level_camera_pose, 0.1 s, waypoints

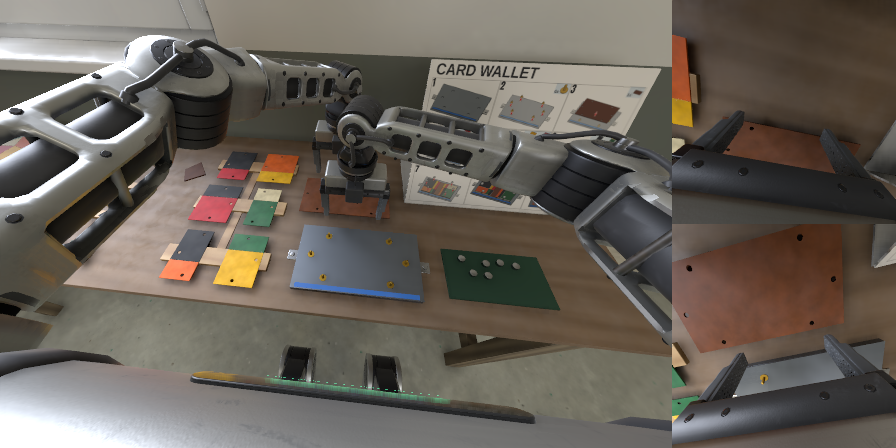R 37 392 320, 0 100 0, 99 0 -10, 106. L 12 396 468, 0 100 0, 99 0 -11, 106. Base. Head 5 54. Camera 433, 0 81 59, 100 0 0
R509598330500600500599500490106 L503599367500600500599500489106 B500500500 E500500

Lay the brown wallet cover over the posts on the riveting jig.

L503599367500600500599500488106 B501500500 E495497
